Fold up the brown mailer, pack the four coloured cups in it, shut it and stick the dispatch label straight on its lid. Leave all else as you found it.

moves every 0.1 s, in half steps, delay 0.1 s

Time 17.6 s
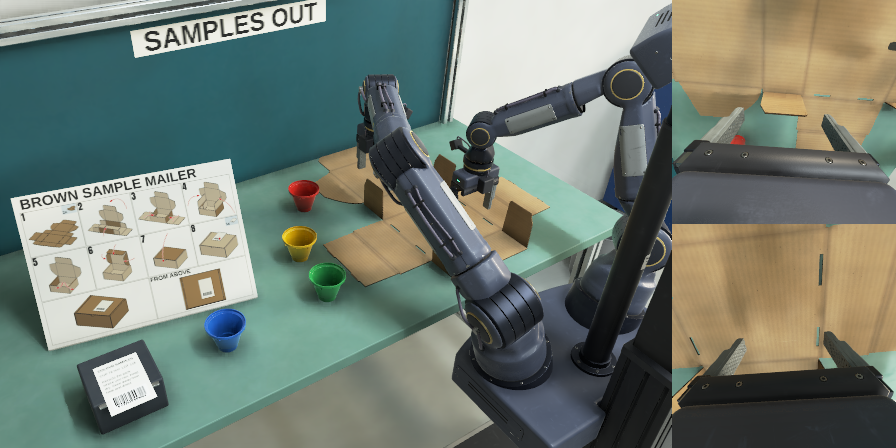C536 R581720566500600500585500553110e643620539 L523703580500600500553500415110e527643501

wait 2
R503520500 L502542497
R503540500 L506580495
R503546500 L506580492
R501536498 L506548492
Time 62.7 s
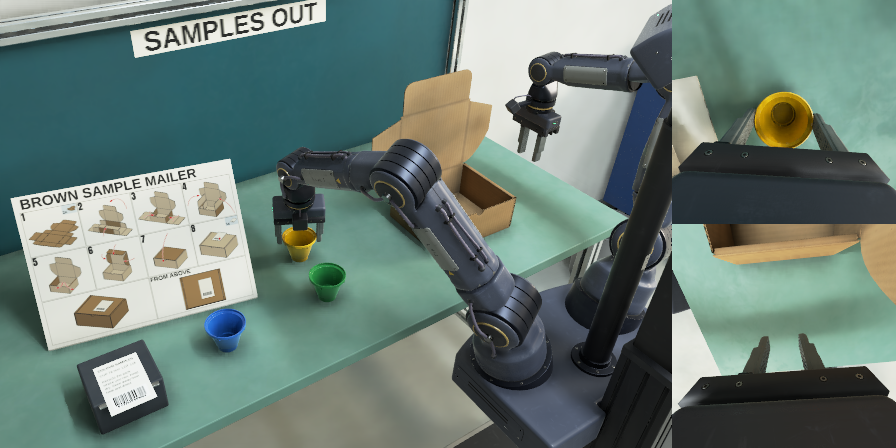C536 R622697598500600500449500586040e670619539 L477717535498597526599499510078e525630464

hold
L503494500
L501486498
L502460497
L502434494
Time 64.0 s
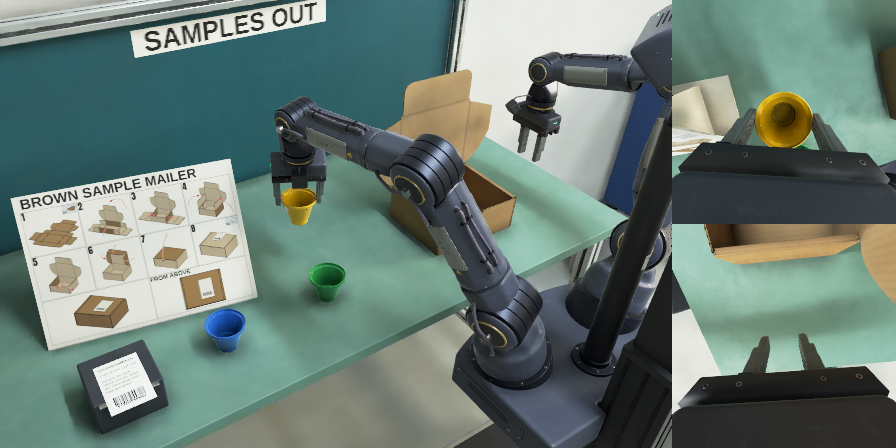C536 R622697598500600500449500586040e670619539 L478688532498597526599500510077e532624459

L510458500
L522416501
L545390506
L569406511
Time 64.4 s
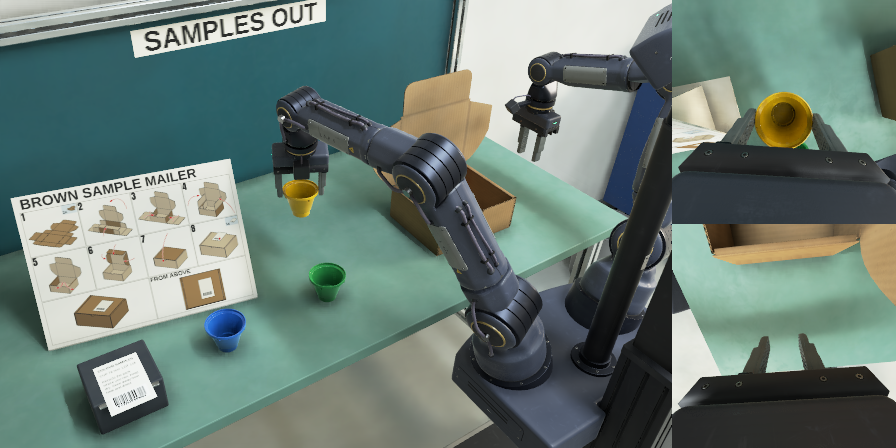C536 R622697598500600500449500586040e670619539 L480680532498597526599500510077e534624458

L594458514
L613512518500500500500
L618552521
L614562531
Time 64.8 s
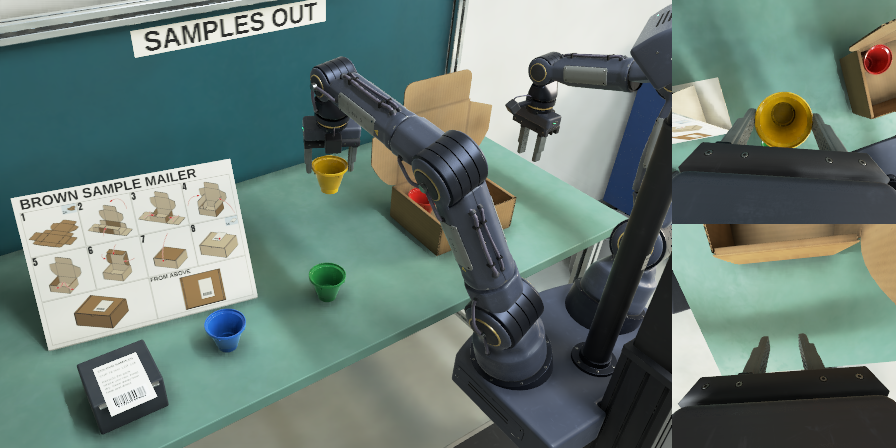C536 R622697598500600500449500586040e670619539 L497670535497597526599500510077e541620454

L612554547
L613542562500500500500
L608524573
L609516582
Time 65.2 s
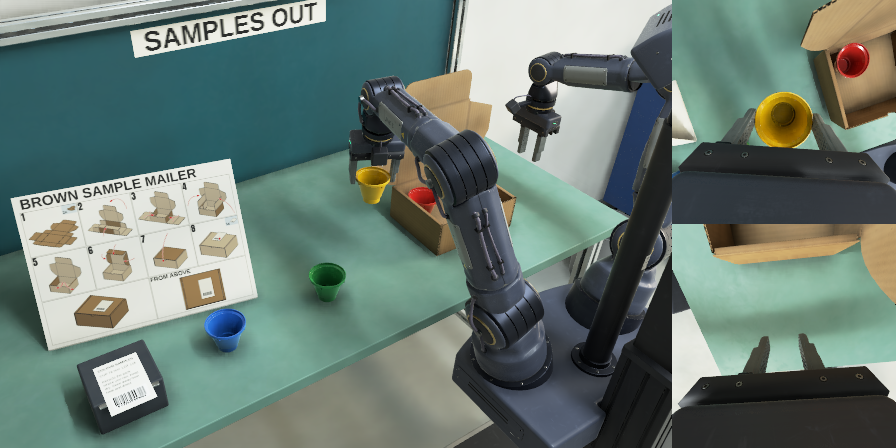C536 R622697598500600500449500586040e670619539 L521681544497597526599500511077e543619454

L608510583
L608510583
L607508585
L605508584
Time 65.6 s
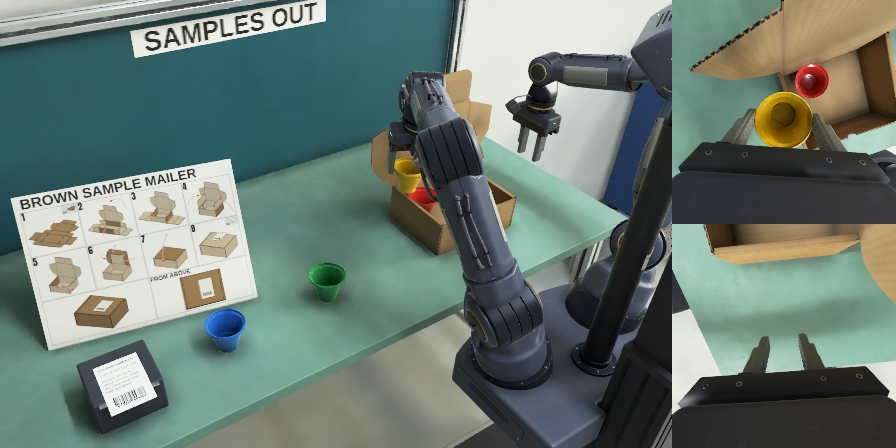C536 R622697598500600500449500586040e670619539 L543685561497597525599500511077e542621469

L603510582
L602512581
L594526575e531530594
L579546565
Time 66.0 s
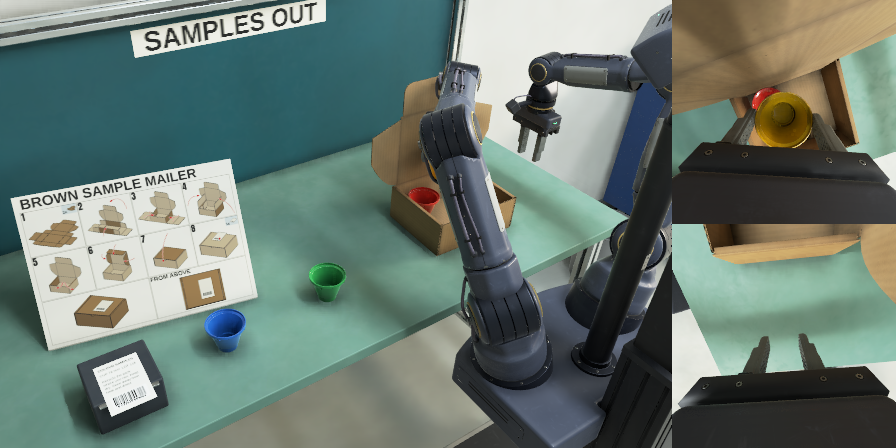C536 R622697598500600500449500586040e670619539 L562687577497597525599500511077e547624489

L544574542
L513590519
L495590506
L493580503
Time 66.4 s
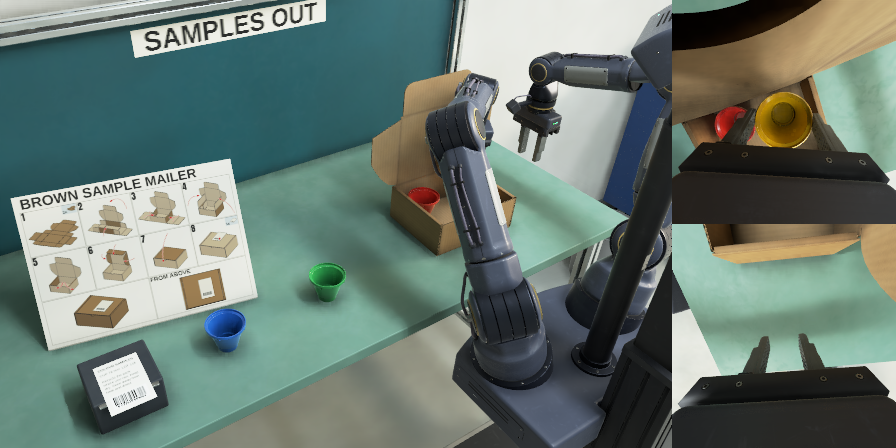C536 R622697598500600500449500586040e670619539 L576701589497597525599500511077e551630502

L497564500
L498544499500500500514
L498524496500500500511
hold
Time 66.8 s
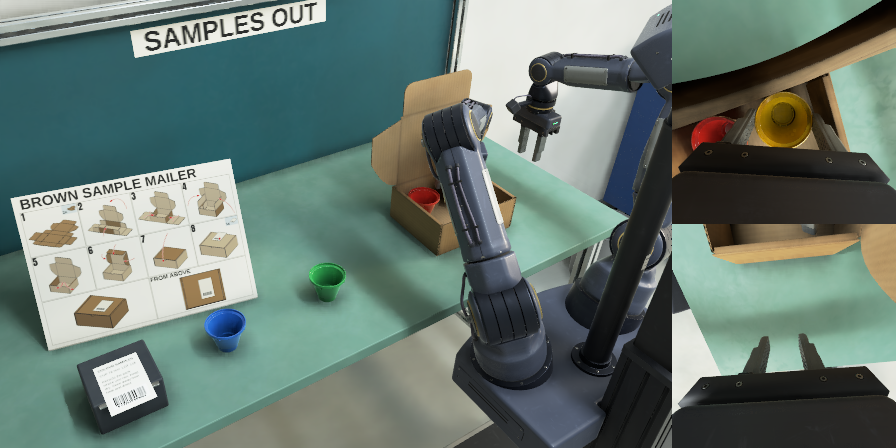C536 R622697598500600500449500586040e670619539 L575715590497597525599500511077e550633506

L500498497
hold
hold
hold
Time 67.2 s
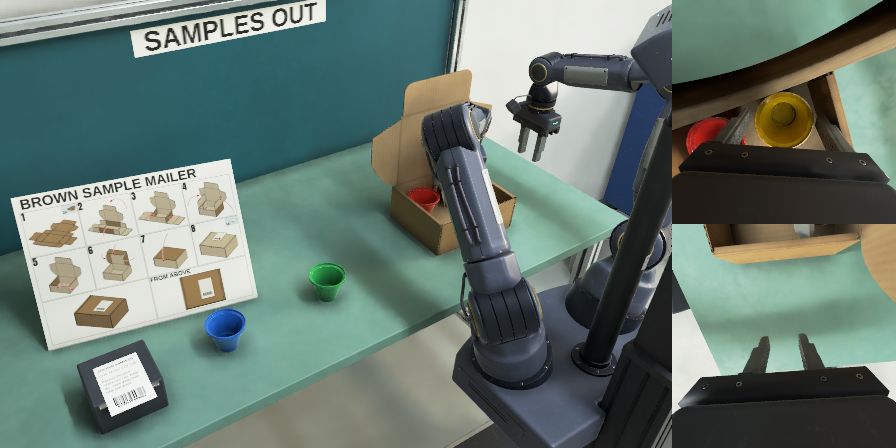C536 R622697598500600500449500586040e670619539 L575716590497597525599500511091e550633506

hold
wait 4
L498498496
hold
hold
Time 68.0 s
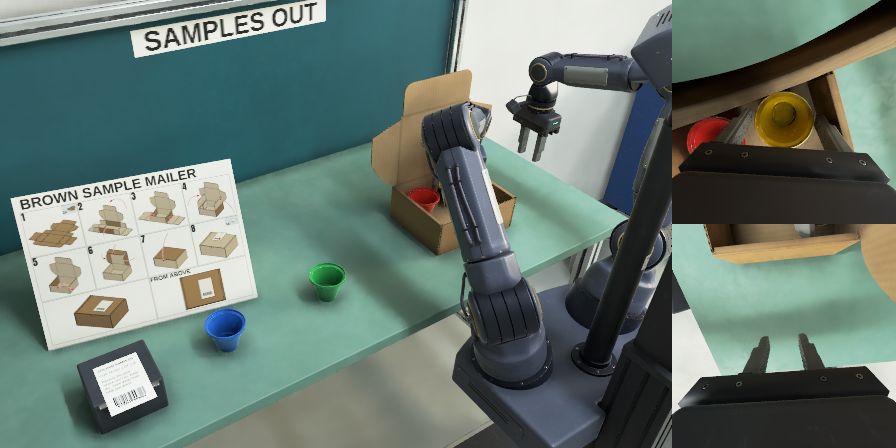C536 R622697598500600500449500586040e670619539 L575716590497597525599500511088e550633506

hold
L499470494
L498436489500500500520
L495404479502498501500
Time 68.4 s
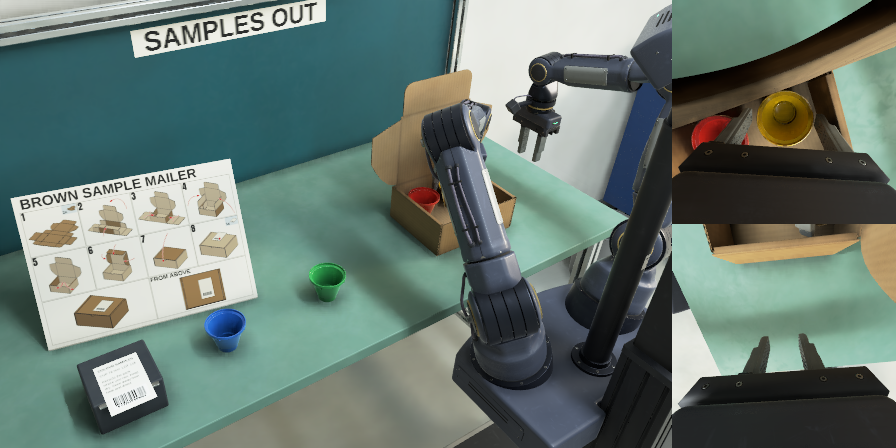C536 R622697598500600500449500586040e670619539 L574712589497597525599500511088e550632505

L487398466500494500500
L460424439500486500500
L432460413500478500500
L415488399500474500500
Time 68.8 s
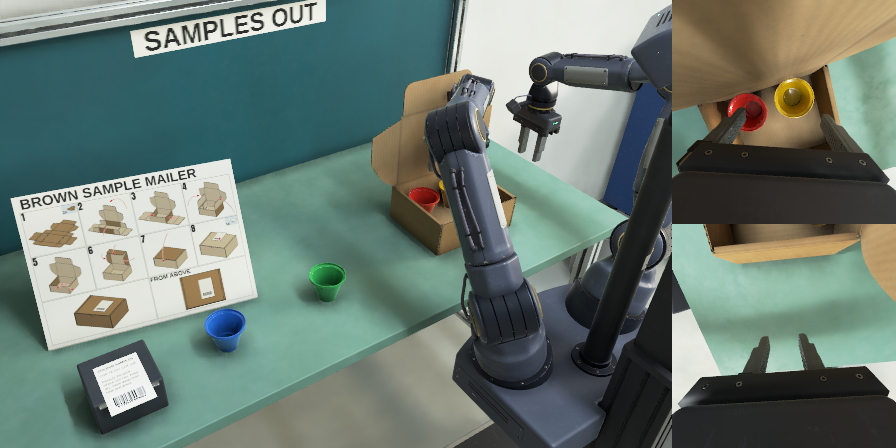C536 R622697598500600500449500586040e670619539 L569695580495597526598500517108e549626494

L412496397500472500500
L414500398500472500500
L415500399498472499500
L415500399498472499500
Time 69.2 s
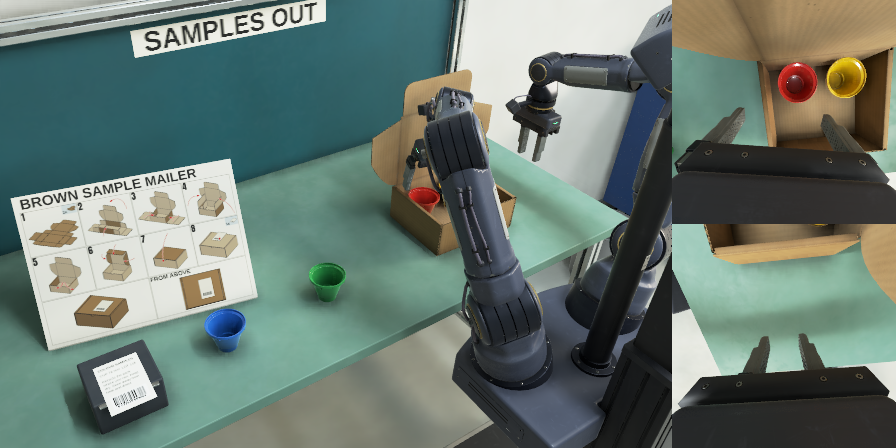C536 R622697598500600500449500586040e670619539 L553694562491596525594500534108e545620472

L414500398499470502500
L414500398499470502500
L412498397500472500500
L414498398498472499500
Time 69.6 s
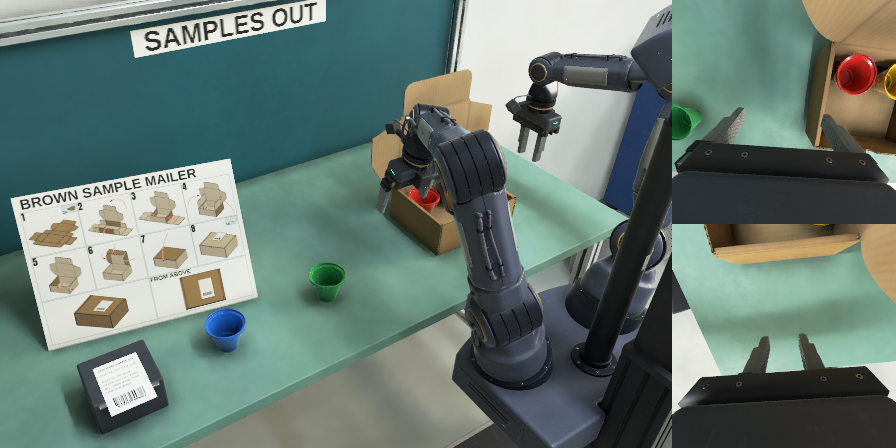C536 R622697598500600500449500586040e670619539 L535695541486596523585500553108e547618452

L414498398497472500500
L414498398499470502500
L417500400499472502500
L416500402500472500500
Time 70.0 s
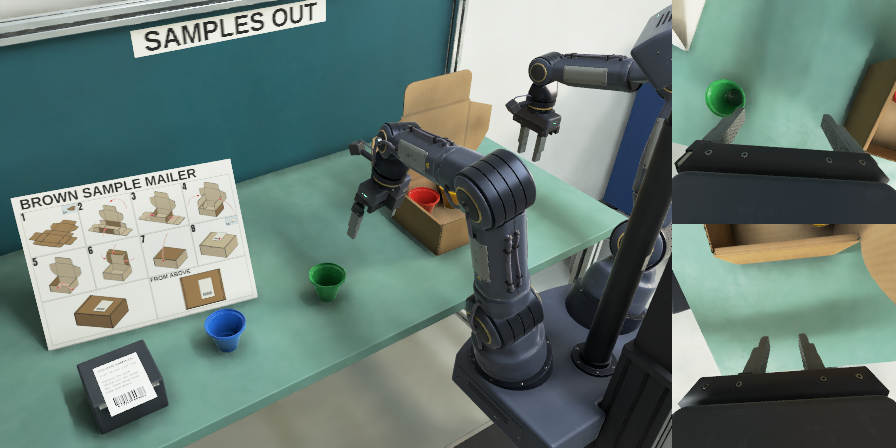C536 R622697598500600500449500586040e670619539 L514694517482596519570499571108e553619437

L416502404500472500500
L434516427499478502500
L451530452499486502500
L475526480
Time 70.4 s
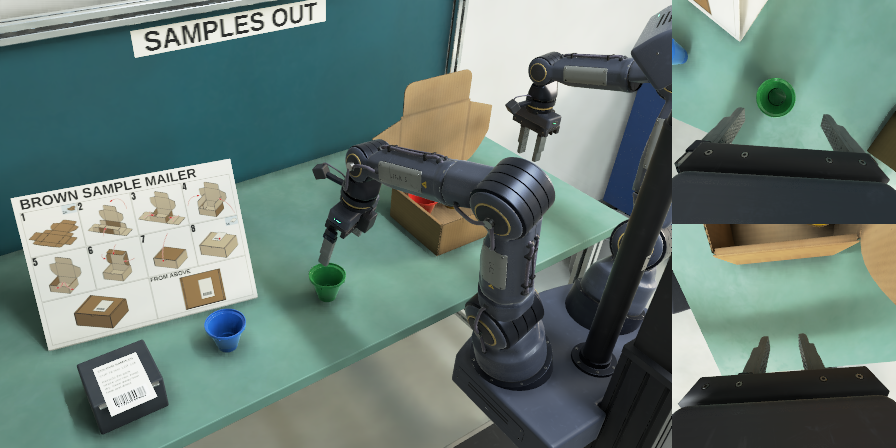C536 R622697598500600500449500586040e670619539 L499697500479597515557499582108e558619432

hold
hold
hold
hold
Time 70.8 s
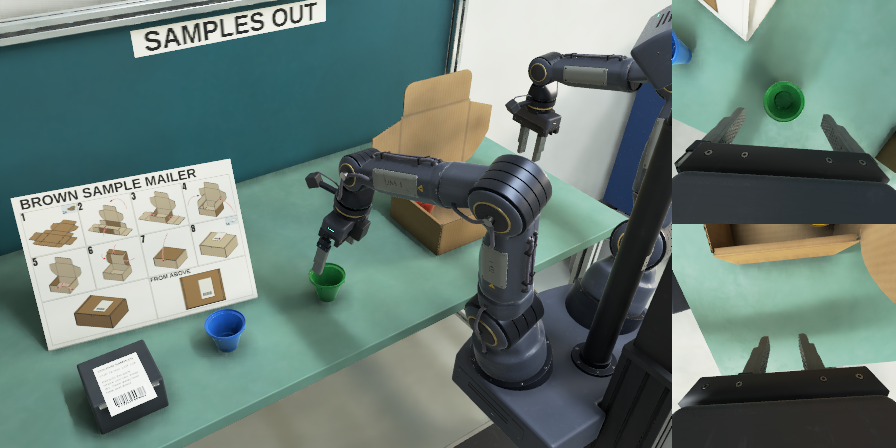C536 R622697598500600500449500586040e670619539 L497699499479597515556500583108e557619433

hold
L503498500
hold
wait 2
L499522502
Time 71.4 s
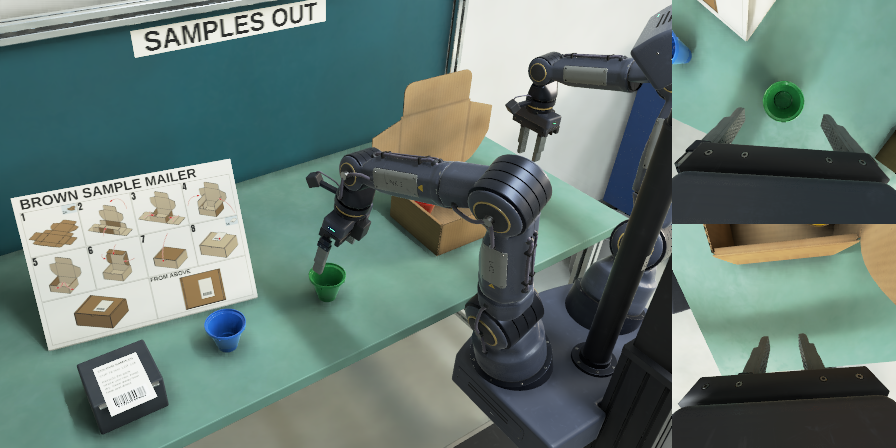C536 R622697598500600500449500586040e670619539 L497699499479597515556500583108e557619433

L495544504500500500491
L488562506
L486566509500500500479
L488558506
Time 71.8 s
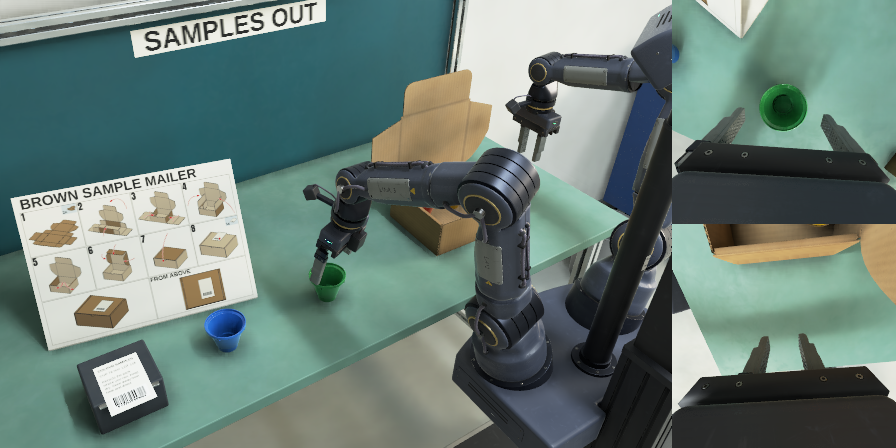C536 R622697598500600500449500586040e670619539 L495709500479597515556500583108e554618437

L492542504
L497522500
L500508500
hold
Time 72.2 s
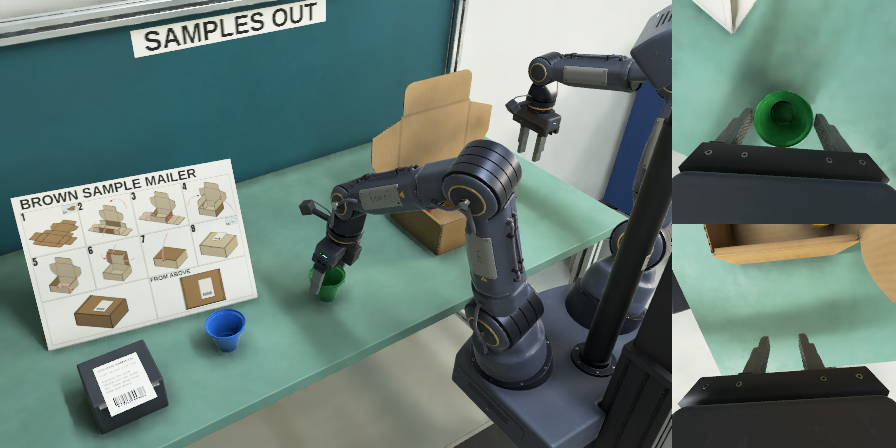C536 R622697598500600500449500586040e670619539 L493717501479597514556500583087e549618443

L501498498500500500486
hold
hold
hold
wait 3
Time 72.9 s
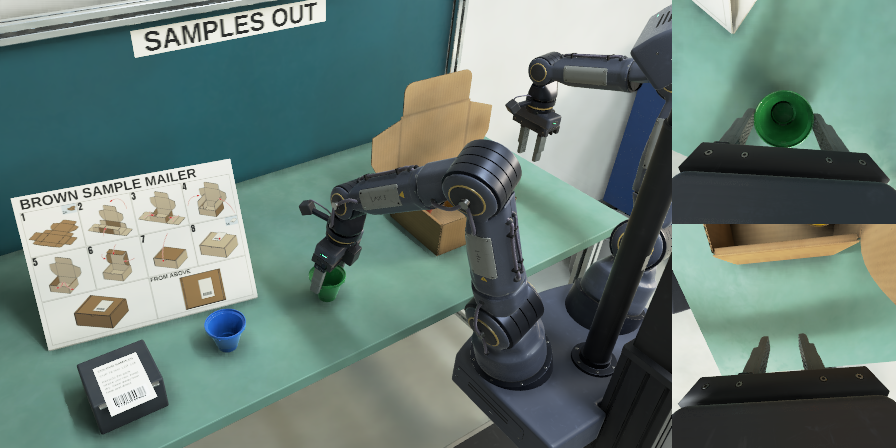C536 R622697598500600500449500586040e670619539 L493717501479597514556500583079e549618443

hold
hold
L501494498
L501486498
L504462498
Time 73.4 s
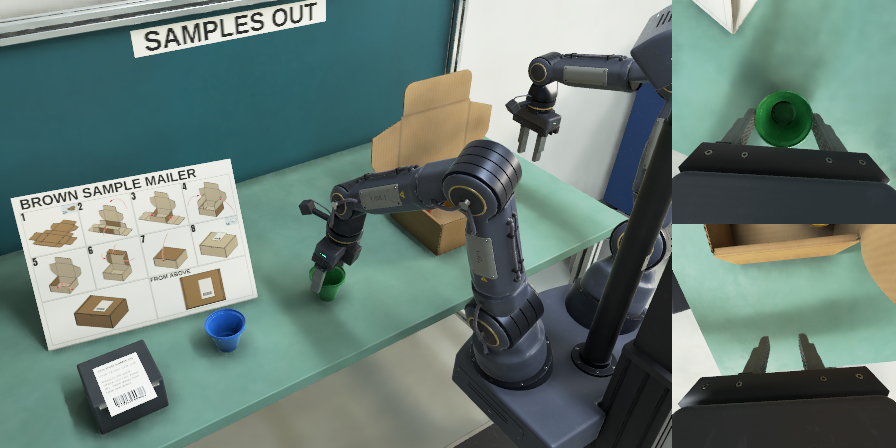C536 R622697598500600500449500586040e670619539 L493716501479597514556500583077e550618443

L505434496
L510410493
L514396491
L514400491
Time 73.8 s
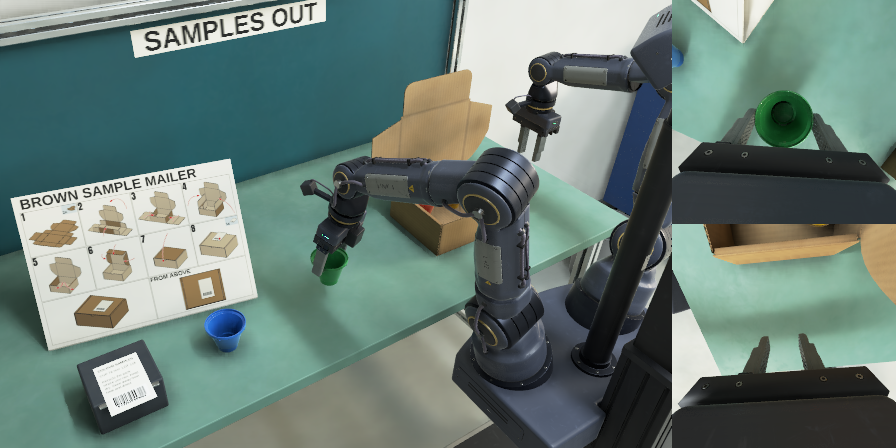C536 R622697598500600500449500586040e670619539 L494702500479597515556500583077e554618437

L512416494
L506452495
hold
L501498498
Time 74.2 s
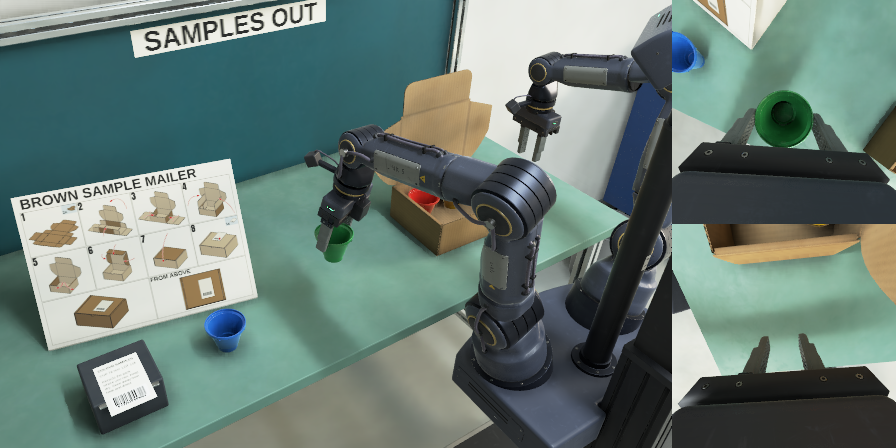C536 R622697598500600500449500586040e670619539 L496688499479597515556500583077e558619431

hold
L507494500
L533470506
L561442515
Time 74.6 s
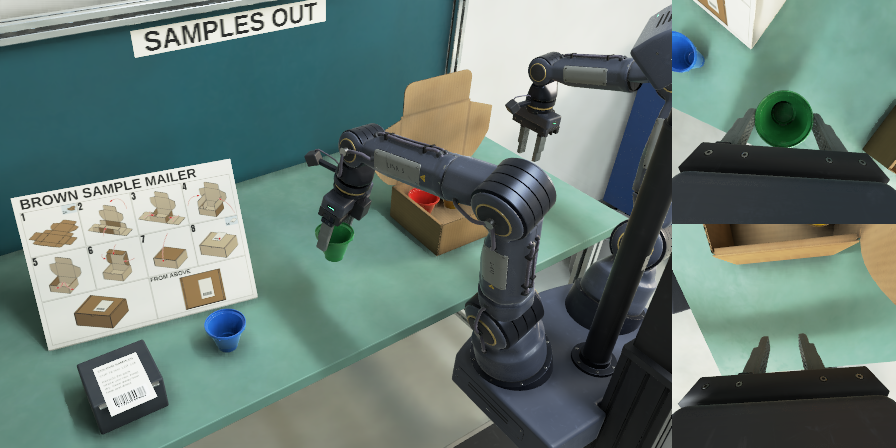C536 R622697598500600500449500586040e670619539 L497688500479597514556500583077e558619431

L587422523
L597418533
L600430550
L604446568
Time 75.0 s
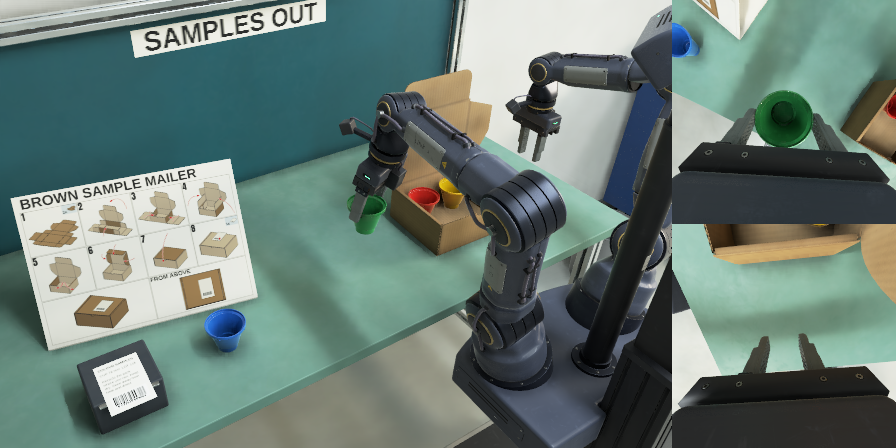C536 R622697598500600500449500586040e670619539 L512674504478597515556500583077e561621426

L605470584
L600490590
L605502594
L606512589
